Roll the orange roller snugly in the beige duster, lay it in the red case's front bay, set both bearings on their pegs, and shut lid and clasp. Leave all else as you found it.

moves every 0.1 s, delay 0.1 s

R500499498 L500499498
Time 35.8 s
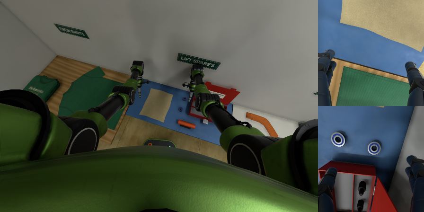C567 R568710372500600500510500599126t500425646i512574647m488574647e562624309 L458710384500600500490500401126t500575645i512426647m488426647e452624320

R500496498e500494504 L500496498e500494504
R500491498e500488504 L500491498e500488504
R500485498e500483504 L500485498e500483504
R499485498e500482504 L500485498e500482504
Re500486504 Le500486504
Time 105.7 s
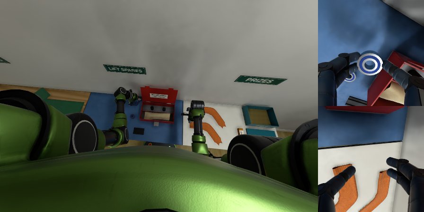C567 R564717324504593536503464593058t500462645i512537647m488537646e555650235 L444727357500600502598500519039t500528644i512472646m488471646e443650270

L508485490500524500500
L509486490500524500500
L510488490500524500500
L510490489500525500500
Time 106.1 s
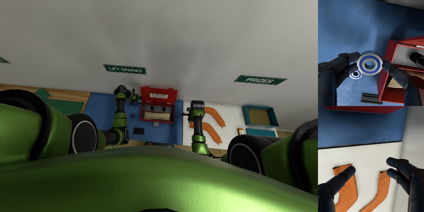C567 R564717324504593536503464593058t500462645i512537647m488537646e555650235 L447723354500600502600500491039t500528644i512472646m488471646e443650270

L511492490501525501500
L512493490501525501500
L512495490502525501500
L513496490502524501500
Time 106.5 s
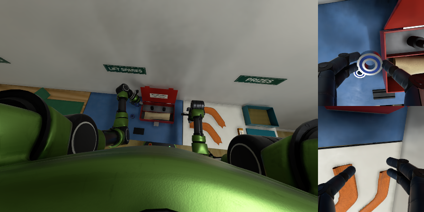C567 R564717324504593536503464593058t500462645i512537647m488537646e555650235 L450721351500600503594501466039t500528644i512472646m488471646e444650271

L513498490502524502500
L514499490502524502500
L515501489502525502500
L516502489502525502500
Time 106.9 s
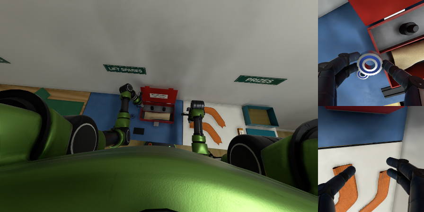C567 R564717324504593536503464593058t500462645i512537647m488537646e555650235 L454721348499600506581504441039t500528644i512472646m488471646e445650270

L516503490503524502500
L517503491503524502500
L517504491503524501500
L517504492504525501500
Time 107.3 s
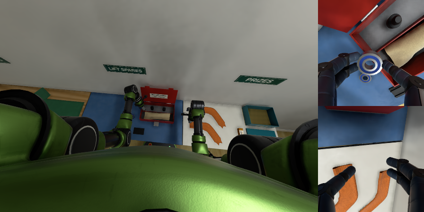C567 R564717324504593536503464593058t500462645i512537647m488537646e555650235 L460722345499600510561508421039t500528644i512472646m488471646e446650269

L517504493504524501500
L517503494504524502500
L517502495505524502500
L516502496505524502500
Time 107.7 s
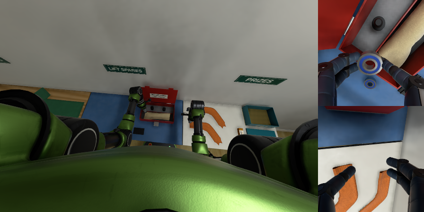C567 R564717324504593536503464593058t500462645i512537647m488537646e555650235 L466723343501599515534514407039t500528644i512472646m488471646e447650267

L517502498505524502500
L518502500504524502500
L519502501503525502500
L519502501502525502500
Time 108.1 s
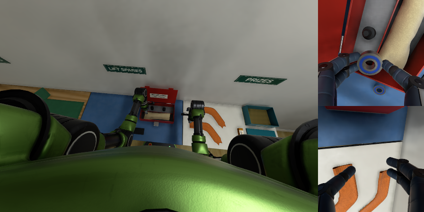C567 R564717324504593536503464593058t500462645i512537647m488537646e555650235 L472724343504598519506519402039t500528644i512472646m488471646e449650267

L519502501501525502500
L518501501501524503500
L518500501501523503500
L517500501500523503500
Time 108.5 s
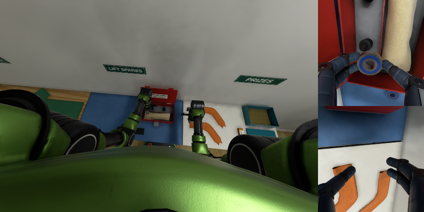C567 R564717324504593536503464593058t500462645i512537647m488537646e554650235 L478725344506598519478520405039t500528644i512472646m488471646e451649270

L516500500500522503500
L516500500500521503500
L516500499500522503500
L517500499499523504500
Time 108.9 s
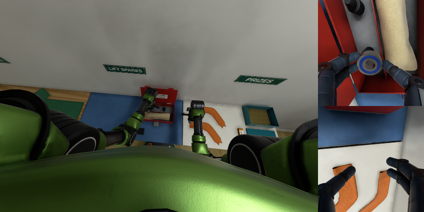C567 R564717324504593536503464593058t500462645i512537647m488537646e554650235 L484726344507598517454519413039t500528644i512472646m488471646e453649273

L517499499498524504500
L517499498498524504500
L516499497498524504500
L517499497498524505500
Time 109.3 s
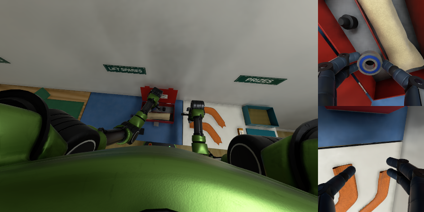C567 R564717324504593536503464593058t500462645i512537647m488537646e554650235 L489726344507599514434515426039t500528644i512472646m488471646e456648275

L518499498497524505500
L519499498497524504500
L519498499497524504500
L519498499496524504500
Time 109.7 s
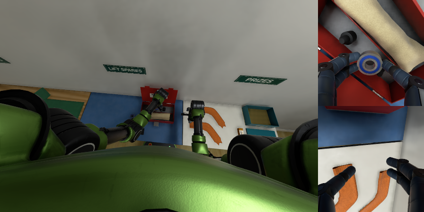C567 R564717324504593536503464593058t500462645i512537647m488537646e554650235 L496726343505600508414508450039t500528644i512472646m488471646e461647278

L519498500496524504500
L519498502496524504500
L520499503497524503500
L521499505497524503500
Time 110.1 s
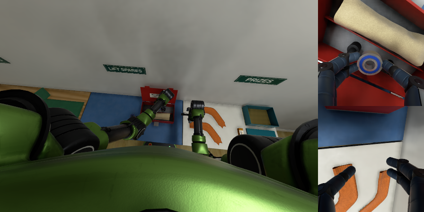C567 R564717324504593536503464593058t500462645i512537647m488537646e554650235 L502725344502600503403502476039t500528644i512472646m488471646e467644282

L522500506498524502500
L521500507499523501500
L519500507500520500500
L515500505500515500500
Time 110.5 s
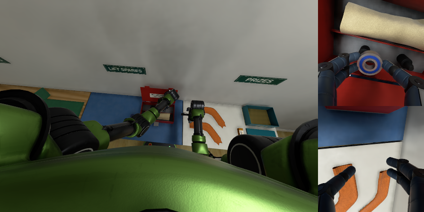C567 R564717324504593536503464593058t500462645i512537647m488537646e554650235 L508726346500600500400500499039t500528644i512472646m488471646e471642284

L509499503500509500500
hold
L500499500
hold
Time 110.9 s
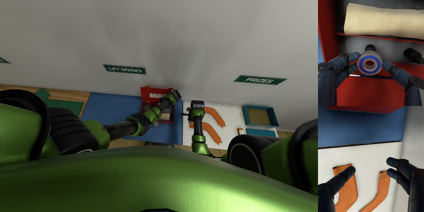C567 R564717324504593536503464593058t500462645i512537647m488537646e554650235 L511726347500600500400500510039t500528644i512472646m488471646e474641285

hold
hold
hold
L499499500
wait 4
L499500499t500489498i500508499m500512497
L498503499
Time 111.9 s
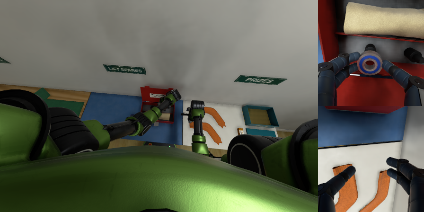C567 R564717324504593536503464593058t500462645i512537647m488537646e554650235 L511726347500600500400500510039t500528644i512472646m488471646e474641286

L498505498
L498506498
L498505499
L499505499
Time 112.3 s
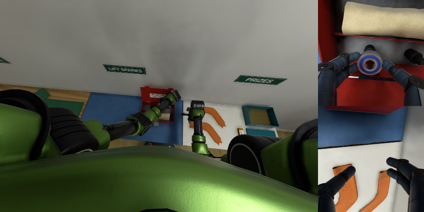C567 R564717324504593536503464593058t500462645i512537647m488537646e554650235 L511728347500600500400500510039t500528645i512472646m488471646e474641286

L499505499
L499506499
L499506499
L499506499
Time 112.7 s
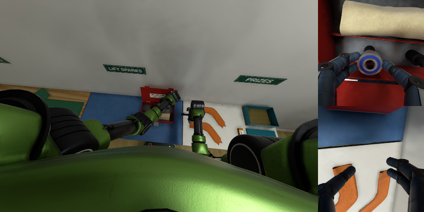C567 R564717324504593536503464593058t500462645i512537647m488537646e554650235 L511730347500600500400500510039t500528645i512472646m488471646e475640287

L499506499
L499506499
L499507499
L498507499
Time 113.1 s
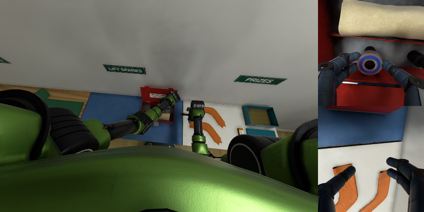C567 R564717324504593536503464593058t500462645i512537647m488537646e554650235 L511732347500600500400500510039t500528645i512472646m488471646e475640288

L498506500
L498506500
L498506499
L498506499
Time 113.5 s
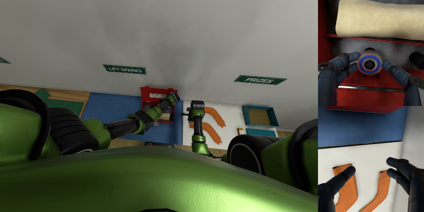C567 R564717324504593536503464593058t500462645i512537647m488537646e554650235 L511734347500600500400500510039t500527645i512472646m488471646e476639289

hold
hold
hold
hold
L498500500t500492498i500507498m500509498
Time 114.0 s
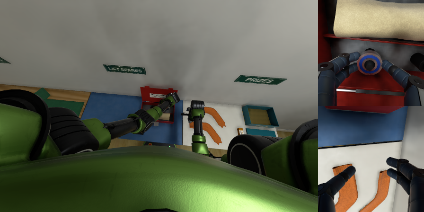C567 R564717324504593536503464593058t500462645i512537647m488537646e554650235 L511736347500600500400500510039t500528645i512472646m488471646e477638289

Lt500497500i500502500m500503500
Lt500501500i500499500m500499500
Lt500502500i500498500m500498500
Lt500503500i500497500m500497500
Lt500504500i500496500m500497500
Lt500507500i500494500m500494500
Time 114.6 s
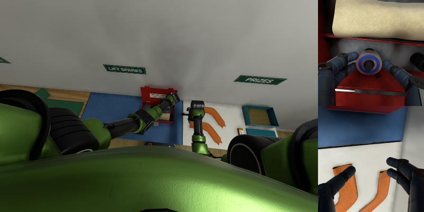C567 R564717324504593536503464593058t500462645i512537647m488537646e554650235 L511736347500600500400500510046t500531645i512468647m488467646e477638290

Lt500506500m500496500
Lt500505500i500497500m500498500
hold
hold
hold
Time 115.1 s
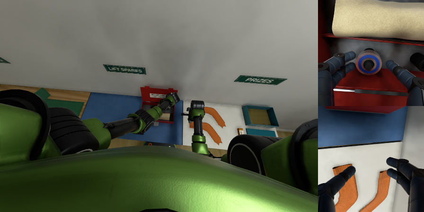C567 R564717324504593536503464593058t500462645i512537647m488537646e554650235 L511736347500600500400500510057t500538645i512464647m488464646e477638290

L500497499
L499484499
L496471498
L479468494500499500500
L460474489500496500500
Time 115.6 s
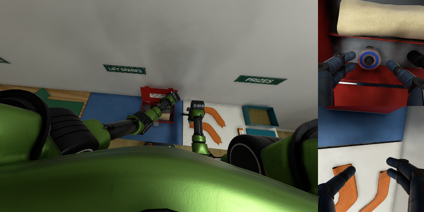C567 R564717324504593536503464593058t500462645i512537647m488537646e554650234 L509729347500600500400500510057t500538645i512464647m488464646e473641285

L443483485500495500500
L435489483500494500500
L432492483500494500500
L432494483500493500500
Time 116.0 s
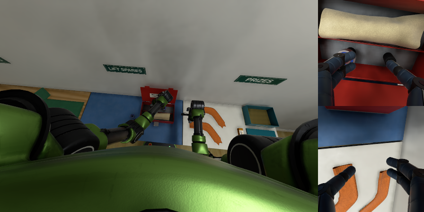C567 R564717324504593536503464593058t500462645i512537647m488537646e554650235 L490724342501600500400501503057t500538645i512464647m488464646e459648273

L433494483500493501500
L433494483500493501500
L433493483500494501500
L433494483500494501500
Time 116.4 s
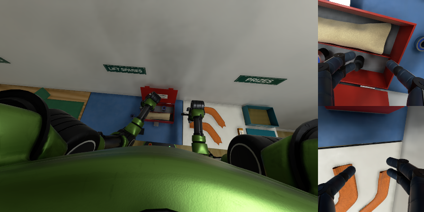C567 R564717324504593536503464593058t500462645i512537647m488537646e554650235 L468722337501600500400501496057t500538645i512464647m488464646e449651261

L434498483500493501500
L436504484500492501500
L441518485500493501500
L449531487
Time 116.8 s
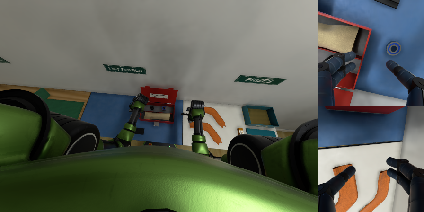C567 R564717324504593536503464593058t500462645i512537647m488537646e555650235 L449722333501600500401501489057t500538645i512464647m488464646e445651254

L463538490500497501500
L476536494
L487525496
hold
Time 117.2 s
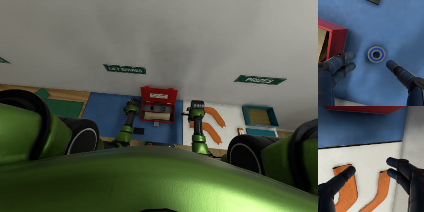C567 R564717324504593536503464593058t500462645i512537647m488537646e555650235 L437735330500600499401500485057t500538645i512464647m488464646e445651252

hold
hold
L500500499
hold
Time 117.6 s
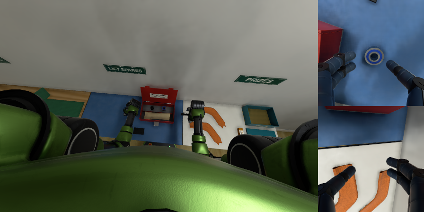C567 R564717324504593536503464593058t500462645i512537647m488537646e555650235 L436736330500600500401500485057t500538645i512464647m488464646e445651252

L498504501t500503500i500497500m500497500
L493511502
L490517503i500498500
L491520502
L494520501
